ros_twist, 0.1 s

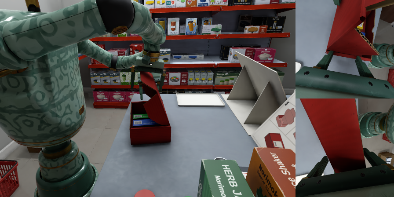R 430 30 1029, -17 0 -99, -99 1 17, 108. L 446 125 940, 1 -51 -86, -100 -2 0, 70. Base. Camera 428 -683 1301, 1 91 -41, 100 -2 -3

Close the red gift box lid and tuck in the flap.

right_twist: {linear: {x: 0.000, y: 0.000, z: 0.000}, angular: {x: 0.00, y: 0.00, z: 0.00}}
right_gripper: {position: 0.108}
left_twist: {linear: {x: -0.001, y: -0.005, z: -0.036}, angular: {x: 0.00, y: 0.00, z: 0.00}}
left_gripper: {position: 0.070}
cmd_vel: {linear: {x: 0.000, y: 0.000}, angular: {z: 0.00}}
